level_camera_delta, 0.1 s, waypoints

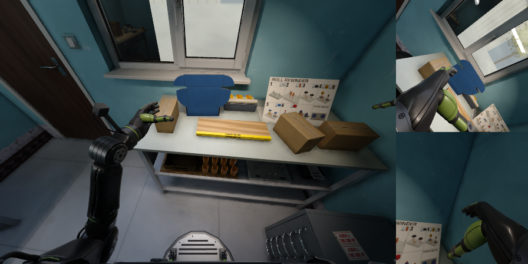R 696 244 431, 23 53 81, 50 -79 37, 96, tips 15 -11 124, 21 104 125, 4 105 125, -12 105 122, -28 103 103. L -117 287 392, 85 2 53, 52 -22 -82, 96, tips 15 36 108, 21 -128 109, 4 -129 110, -13 -128 107, -30 -122 87. Base. Head 0 46. Camera 633, 0 72 70, 100 0 0

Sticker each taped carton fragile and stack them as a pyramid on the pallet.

R488506496500500500480t500513501i500486501m500488500r500488500l501491504 L500500500500500500500t500488509i500511508m500511508r500510508l501506506
